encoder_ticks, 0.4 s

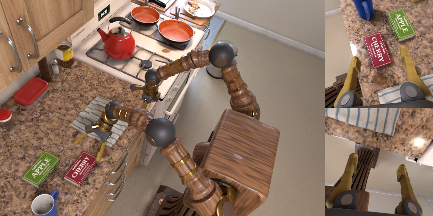R joints 148 -4 14 100 -6 -47 18, 466 -141 118, 0 0 -100, 0 -100 0, 100. L joints 129 -12 18 75 -55 -67 136, 578 191 115, 21 63 -75, 98 -13 16, 100. Torso joints 405. Camera 210 629 1128, 15 -62 -77, -90 -41 16
3728,2005,2206,3191,1976,1517,2254,100,3515,1917,2256,2906,1423,1280,3592,100,405

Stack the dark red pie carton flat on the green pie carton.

3735,2008,2209,3186,1975,1505,2255,100,3521,1920,2261,2903,1422,1272,3586,100,366
